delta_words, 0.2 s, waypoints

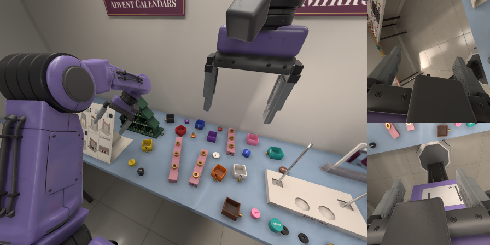R 97 131 207, 0 100 0, 93 0 -38, 94. L -305 354 421, -60 65 -46, 66 73 18, 94. Base. Camera 1469, 0 62 78, 100 0 0

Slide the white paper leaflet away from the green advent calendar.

R near 1 L left 7 down 35 away 25 tipaway 13 ccw 1 tipleft 15 B500500500
